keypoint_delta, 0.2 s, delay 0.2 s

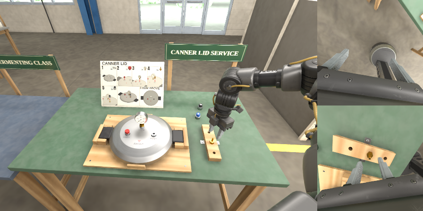R 269 561 503, 0 100 0, 44 0 -90, 42. L -495 378 106, 0 100 0, 91 0 42, 110. Base. Head -25 38. Camera 661, 0 62 79, 100 0 0

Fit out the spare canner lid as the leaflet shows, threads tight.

R501549500504500491494500511 L500500500 B500500500
